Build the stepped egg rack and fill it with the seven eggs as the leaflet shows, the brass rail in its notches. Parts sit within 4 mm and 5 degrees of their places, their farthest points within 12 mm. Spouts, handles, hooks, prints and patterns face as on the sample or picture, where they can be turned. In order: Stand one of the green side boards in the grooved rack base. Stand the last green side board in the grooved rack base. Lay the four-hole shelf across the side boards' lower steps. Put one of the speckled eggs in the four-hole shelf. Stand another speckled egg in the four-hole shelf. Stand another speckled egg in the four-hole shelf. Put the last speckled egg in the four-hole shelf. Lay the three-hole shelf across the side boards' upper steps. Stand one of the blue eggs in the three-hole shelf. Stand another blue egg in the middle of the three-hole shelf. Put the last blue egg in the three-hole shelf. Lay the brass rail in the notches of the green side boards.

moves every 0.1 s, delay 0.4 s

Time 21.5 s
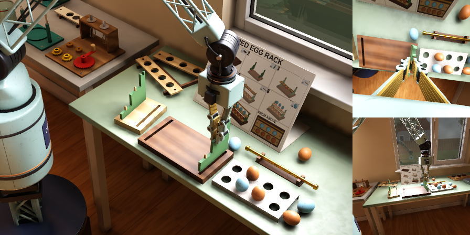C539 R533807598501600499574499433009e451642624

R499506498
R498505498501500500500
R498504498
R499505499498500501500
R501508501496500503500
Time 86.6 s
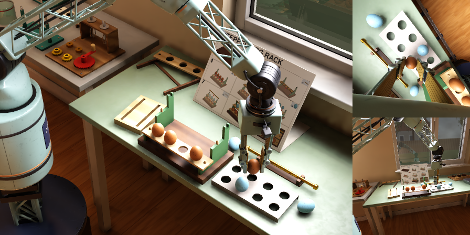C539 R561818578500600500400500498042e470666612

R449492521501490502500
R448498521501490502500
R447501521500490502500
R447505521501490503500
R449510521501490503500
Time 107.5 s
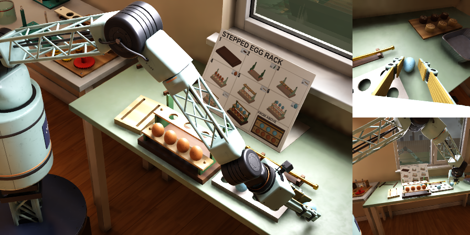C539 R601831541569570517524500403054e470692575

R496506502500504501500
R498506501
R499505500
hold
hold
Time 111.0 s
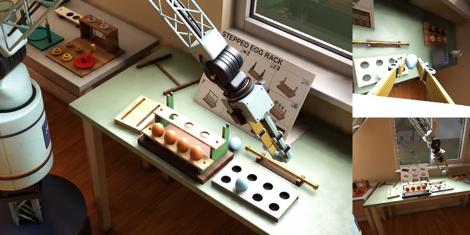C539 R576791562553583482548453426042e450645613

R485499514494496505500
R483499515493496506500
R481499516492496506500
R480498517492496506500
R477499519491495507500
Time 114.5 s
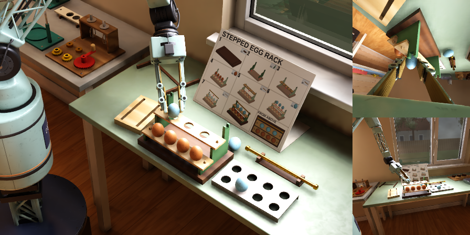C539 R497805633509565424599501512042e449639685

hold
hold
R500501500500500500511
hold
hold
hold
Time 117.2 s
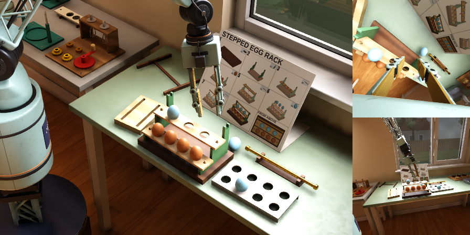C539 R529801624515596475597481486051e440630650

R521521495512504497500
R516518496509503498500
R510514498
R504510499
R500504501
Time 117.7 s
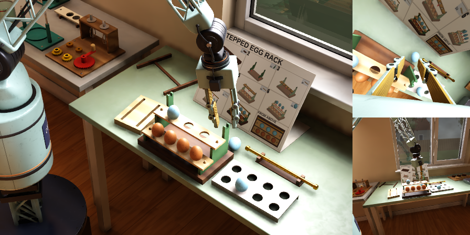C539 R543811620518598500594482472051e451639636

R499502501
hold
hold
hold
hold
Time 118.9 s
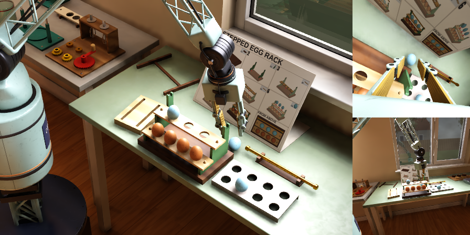C539 R548817619520598507593483469051e456645631

R502515500500501499500
R501509500
hold
R500501500
hold
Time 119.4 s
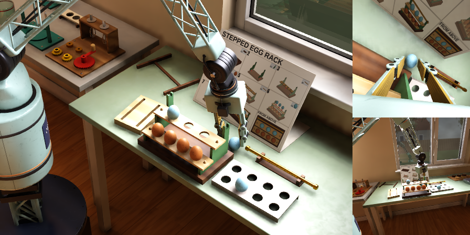C539 R550829618520598508593483469051e464653629

hold
R500500500500500500490
hold
hold
hold
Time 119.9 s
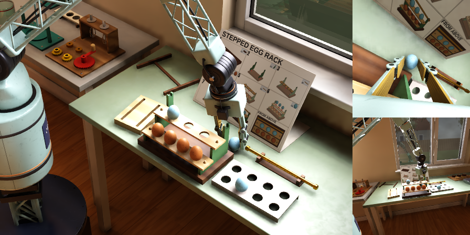C539 R550832618521598507593483468051e465654628

hold
R500500500500500500497
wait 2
R499492500
R497483501501500500500
R497472501504504501500
R498468501507508503500
R499471501509511505500
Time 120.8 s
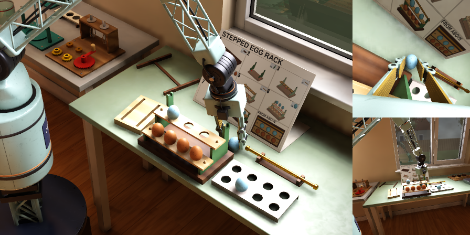C539 R550832618521598507593483468042e465654628

R500479500511514506500
R500485500512515506500
R500485499512514506500
R500484500512514507500
R501485500512514507500
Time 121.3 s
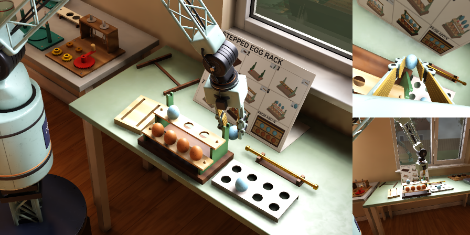C539 R549818618519597513590489457042e458647628

R500485501511514508500
R500485500511514508500
R500485500511513508500
R499485500511513509500
R500485500511513510500
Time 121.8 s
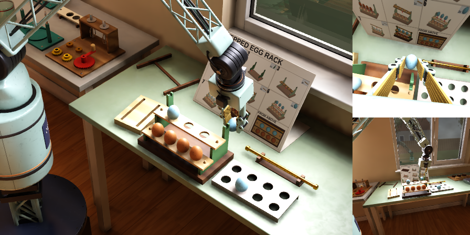C539 R549810619513595529574510434042e457648621

R499485500510513510500
R500485500510513510500
R499484500510512511500
R498485499510512511500
R498485501510512511500
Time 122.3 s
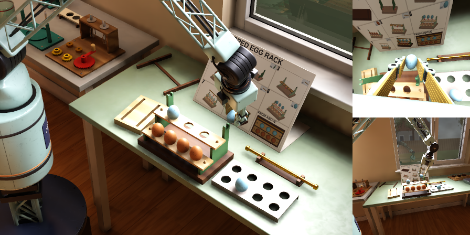C539 R549801619508589544551535421042e457651615

R496486501510511512500
R496486499510511513500
R494486499510511513500
R493486499509511513500
R490489499509510514500
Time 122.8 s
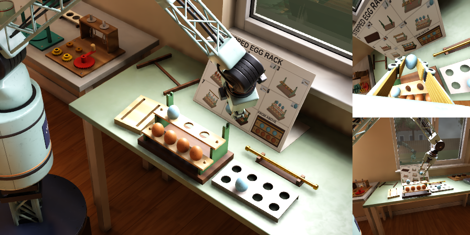C539 R548793619503581558523556420042e458654609

R488491498509509514500
R487494498509509514500
R486496499509509514500
R486499498508509515500
R485502498508508515500
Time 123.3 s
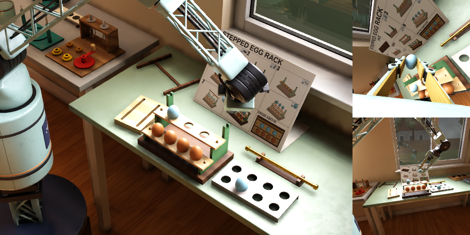C539 R544785619498571570491570429042e459658602

R485504498508507515500
R486505497508507516500
R487505498508506516500
R487507498507506516500
R487507498507505516500
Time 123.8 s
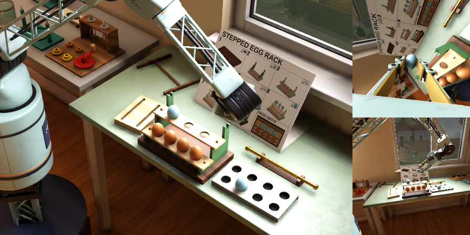C539 R537783618495559581460573445042e459662595

R487507498507505516500
R488509498507505516500
R487507498506504516500
R488508498506503516500
R489507499506503516500
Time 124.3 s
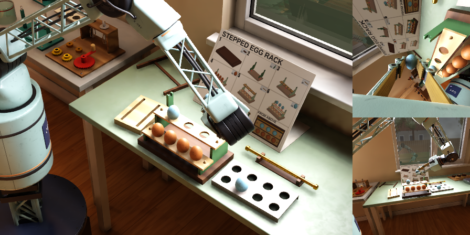C539 R529786617491545589434564461042e462670588

R489508498506503516500
R489507498506503516500
R489508498506502516500
R489508499506501516500
R489509499505501515500
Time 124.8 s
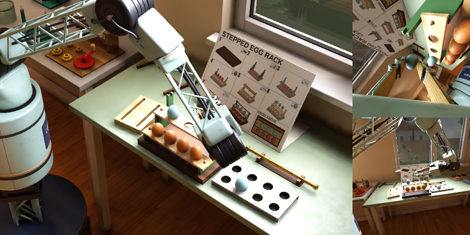C539 R523791616488530595414545474042e465680581

R490509498505501515500
R489510498505500515500
R489511498504500513500
R493506499503500507500
hold
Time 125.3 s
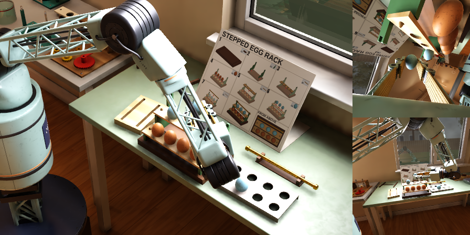C539 R517795615485516598404520482042e468690575

hold
R500500500499499500500
hold
R499502500
R497510500501500502500
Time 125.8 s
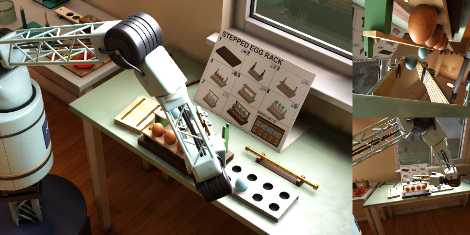C539 R512799615484506599401504484042e470698571

R495518499501500503500
R496519499501500502500
R498512500
hold
R500502500
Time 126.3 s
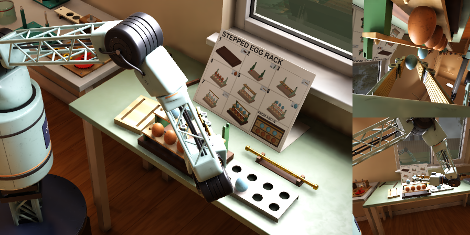C539 R512801615483506598401502483042e471699571

hold
hold
R500503501
R501507501
R501507501
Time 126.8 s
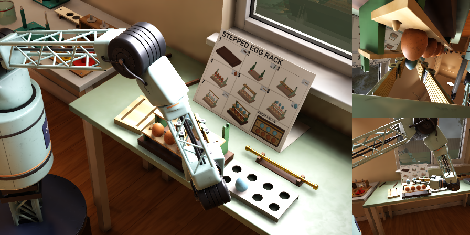C539 R511806614483505598401501483042e472704569

R500504500
hold
R500501500
hold
hold
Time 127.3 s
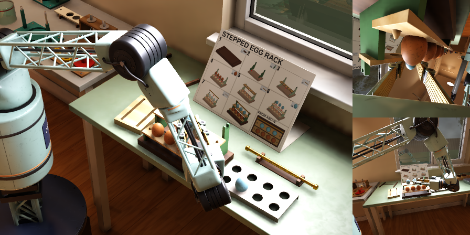C539 R511809615483505598401501483042e473706569

R500501500500501500511
hold
hold
hold
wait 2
R500494500
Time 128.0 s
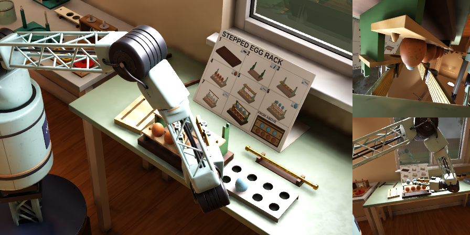C539 R511809615484505599401501484053e473706568

R500486500499499500500
R500474500498499499500
R501466499496500498500
R504464495490500496500
R508470490484499494500
R513479485482499492500
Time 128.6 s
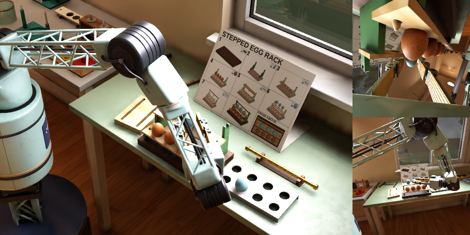C539 R511805615484506598401501483053e472703569

R517487482482499492500
R520496479482498493500
R521502479482498492500
R520508478482498492500
R519510478482498492500
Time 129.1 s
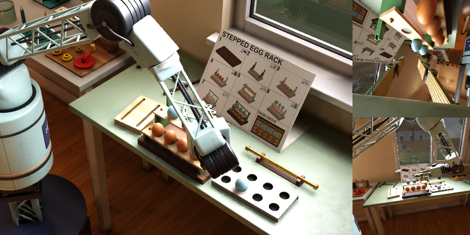C539 R515790609485531594402506482053e463680576

R520512479481498493500
R519512480481498493500
R519513480481498492500
R518514478480497492500
R519514478480497493500
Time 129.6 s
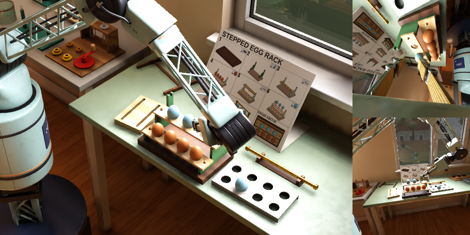C539 R526792597486561578404512474053e459670583

R519513480480497494500
R519514479479497494500
R518514480479496494500
R518514480479496494500
R518515479479496494500
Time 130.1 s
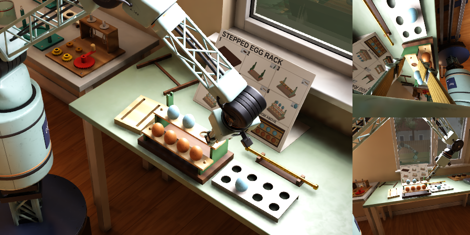C539 R536799586491584553407512465053e458664591

R517514480480496494500
R516514482482497495500
R515515485485497496500
R513515486488498497500
R509514490492499498500
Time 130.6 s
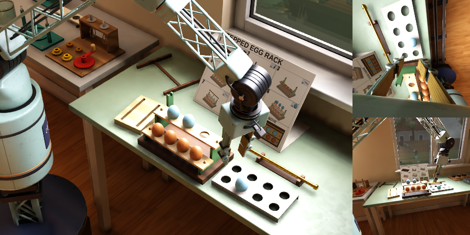C539 R545806574496598521411506455053e460659600

R504511495
R501507498498500500500
hold
hold
hold
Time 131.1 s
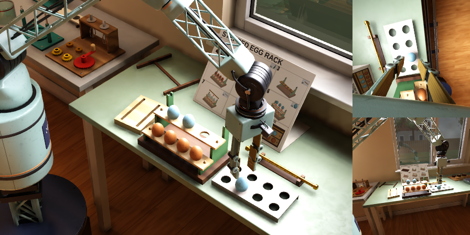C539 R552812567500600501413501451053e463660605

R499505499
R499510499
R500519499
R500525500
R499527500
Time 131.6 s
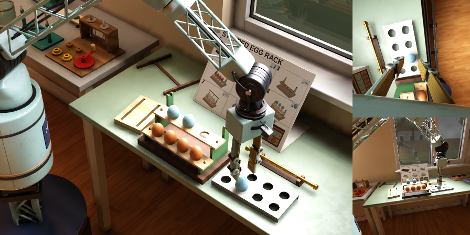C539 R552814566500600500413500451053e464661606

R499523500
R500515500
R501509500
R500504500
hold
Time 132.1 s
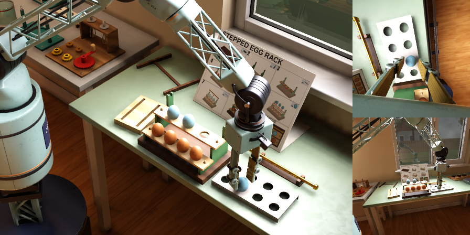C539 R552825566500600500413500451053e468666604

hold
hold
R500500500500500500487
hold
hold
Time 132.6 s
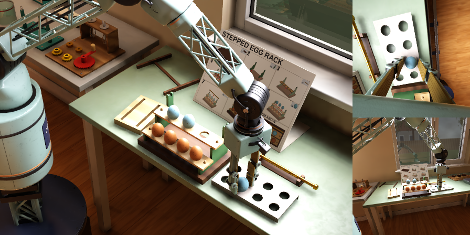C539 R552829566500600500413500451053e469669603

hold
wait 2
R500494500500500500497
R499487501
R496475506500499500500
R492466512500498500500
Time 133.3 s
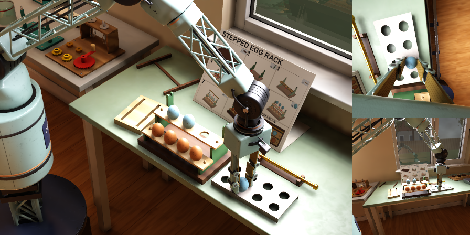C539 R552829566500600500413500451042e469668603

R485459521500498500500
R479460528500497500500
R475462533500497501500
R474464536500497502500
R473466537501496502500
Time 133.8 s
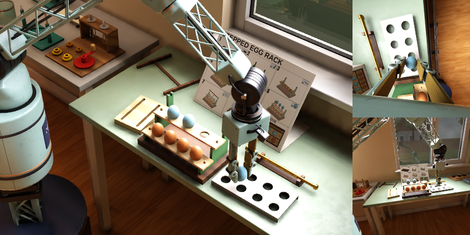C539 R549817570501600500414501449042e465662606

R473467537501496502500
R471471538501497502500
R471479539502497502500
R474499535502497502500
R480520528501497502500
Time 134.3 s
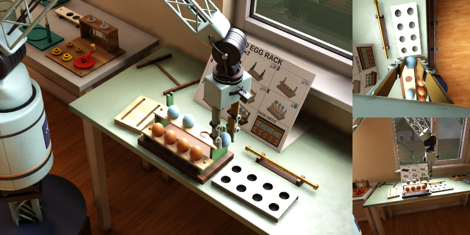C539 R536797588502600499417501444042e449641620

R489532516501498502500
R495530506
R500521501
R500512500
R499504500
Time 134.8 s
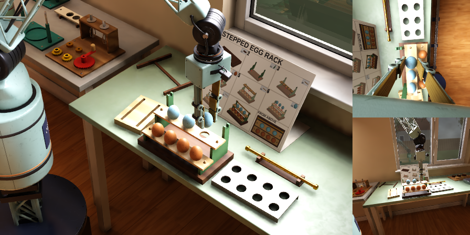C539 R523796606501600498420500439042e438631631

R500502500
hold
R500501500
hold
hold
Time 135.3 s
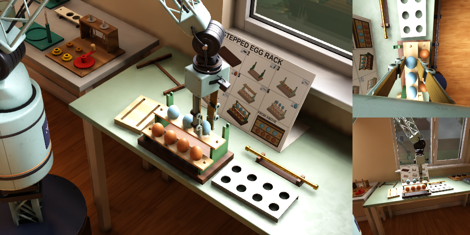C539 R523804607500600500421500439042e443635630

R500503500
R501506500
R501507500
R500505500
hold
hold
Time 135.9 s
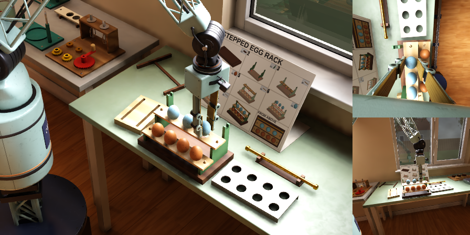C539 R523805607500600500421500439042e444635630

R500501501500500500511
hold
hold
hold
hold
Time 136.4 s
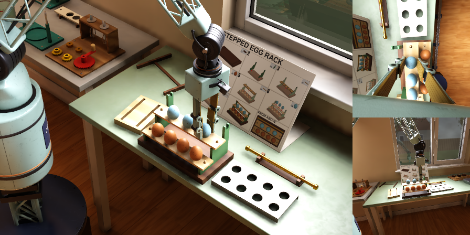C539 R523807607500600500421500439042e445636629

hold
R500494500
R500486500
R501474499
R506467498500499500500
R521468495500498500500
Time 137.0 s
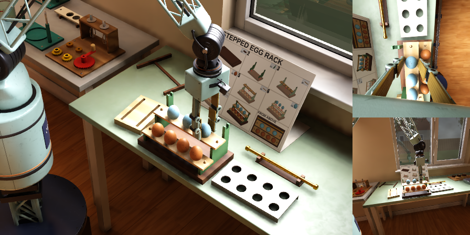C539 R523807607500600500421500439053e445636630

R539477491500497501500
R550494488501496501500
R553507487500496500475
R553515486500496499500
R553518487500497499500
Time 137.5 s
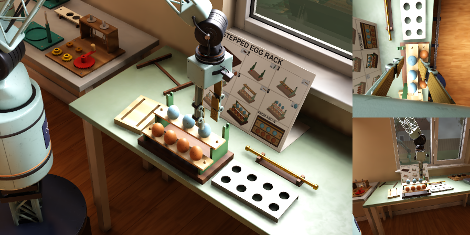C539 R527793606501600499421501438053e440632631

R553519487500497498500
R553519488499496498500
R552522487499496498500
R549526488499496497500
R543532489499496497500
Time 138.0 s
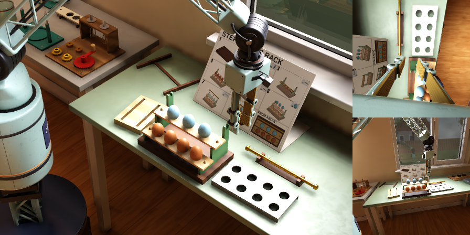C539 R554795598498600501426499433039e459649626

R535535492500497497500
R524535495500498497500
R514530497
R506521499499499497500
R503514499
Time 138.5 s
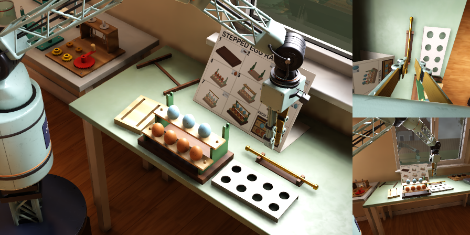C539 R580807591498600501431499428028e479673620

R501506500
hold
hold
hold
R500506499
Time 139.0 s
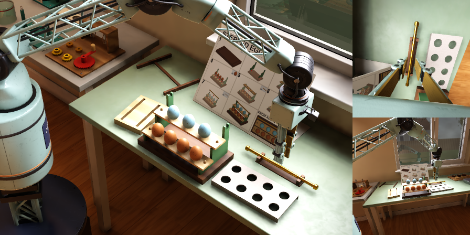C539 R587821590499600501433500426028e486685618

R499512499
R500521499
R500524500
R500521500
R500512500
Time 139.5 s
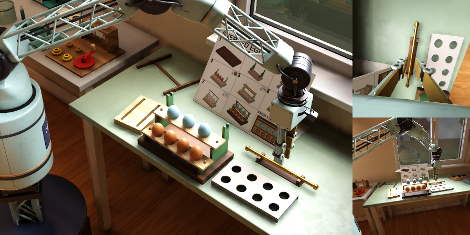C539 R587822590500600500433500426028e486684618

R500505500
hold
hold
hold
R500500500500500500472
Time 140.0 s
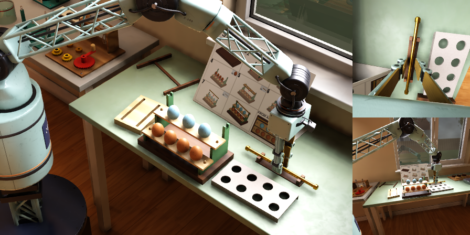C539 R587832589500600500433500426028e488689617

hold
hold
hold
hold
hold
hold
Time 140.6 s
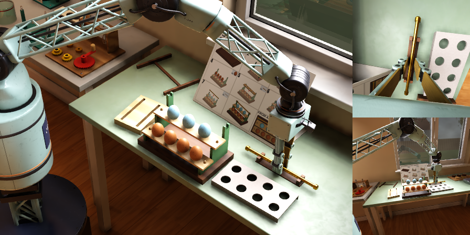C539 R587832589500600500433500426018e488689617

hold
R500495500
R499488502
R493479508
R486474515
R477471525
R471472531
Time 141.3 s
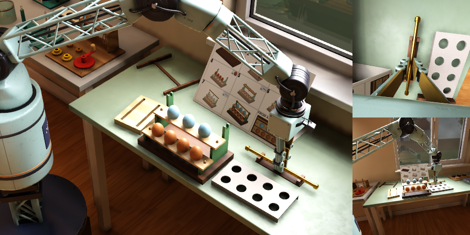C539 R587831589500600500433500426010e488689617

R467474535
R466476536
R464478533
R462477530
R459476526
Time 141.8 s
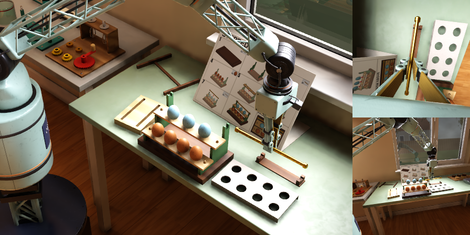C539 R577817602502600499433501426010e479672624

R457476522
R455477518
R453477514
R451478509
R451478506
